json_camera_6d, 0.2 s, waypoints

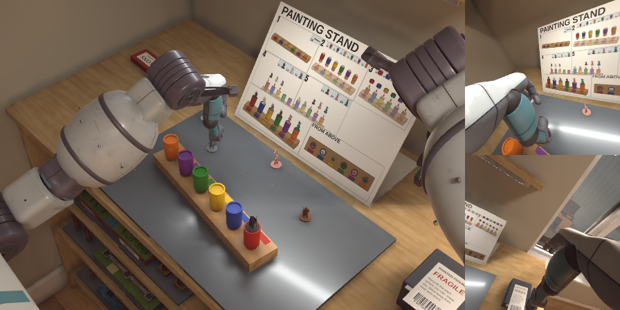R 324 -7 863, 9 65 75, 82 -48 32, 119, tips 21 -14 152, 30 130 154, 6 130 155. L -26 -65 1320, 19 70 69, -10 72 -69, 21, tips 24 -29 133, 25 -87 135, 9 -55 93. Camera 997, 0 -72 -70
{"right": {"position": [0.324, -0.007, 0.863], "rotation": [-0.564, -0.591, 0.576, 0.821, -0.476, 0.316], "gripper": 0.119, "thumb": [0.021, -0.014, 0.152], "index": [0.030, 0.130, 0.154], "middle": [0.006, 0.130, 0.155]}, "left": {"position": [-0.026, -0.065, 1.320], "rotation": [0.976, -0.064, -0.209, -0.101, 0.716, -0.691], "gripper": 0.021, "thumb": [0.024, -0.029, 0.133], "index": [0.025, -0.087, 0.135], "middle": [0.009, -0.055, 0.093]}}

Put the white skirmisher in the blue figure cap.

{"right": {"position": [0.324, -0.007, 0.863], "rotation": [-0.564, -0.591, 0.576, 0.821, -0.476, 0.316], "gripper": 0.119, "thumb": [0.021, -0.014, 0.152], "index": [0.030, 0.130, 0.154], "middle": [0.006, 0.130, 0.155]}, "left": {"position": [-0.040, -0.092, 1.370], "rotation": [0.956, 0.006, -0.294, -0.213, 0.704, -0.677], "gripper": 0.021, "thumb": [0.024, -0.029, 0.134], "index": [0.025, -0.087, 0.135], "middle": [0.009, -0.055, 0.092]}}
